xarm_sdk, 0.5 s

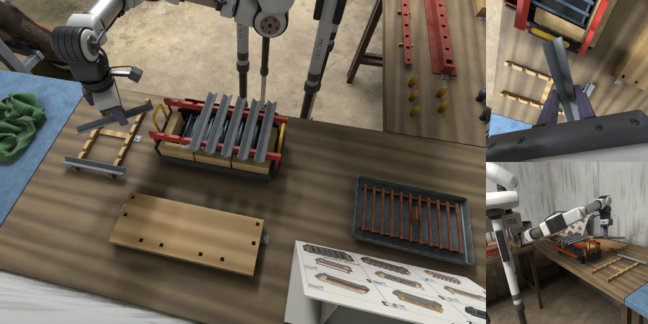R 727 -229 176, 0 0 -100, 69 73 0, 27. Base. Camera 1013 267 770, -42 -22 -88, -41 91 -3
arm.set_servo_cartesian([726.5, -228.7, 176.4, -180.0, 0.3, 136.5])
arm.set_gripper_position(212)
base.move(0.0, 0.0, 0.0)

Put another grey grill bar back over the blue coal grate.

arm.set_servo_cartesian([644.8, -126.7, 178.9, -180.0, -0.1, 173.5])
arm.set_gripper_position(142)
